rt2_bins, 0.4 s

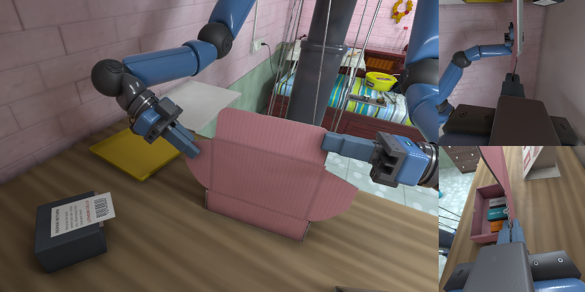R 604 -219 980, 1 83 -56, 100 -1 -1, 6. L 597 32 1069, -1 -100 0, 97 -1 23, 2. Base. Camera 992 -31 1300, -77 -26 -58, -35 93 5

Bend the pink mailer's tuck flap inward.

0 128 128 128 128 128 128 255 119 128 124 128 70 127 255 128 128 128
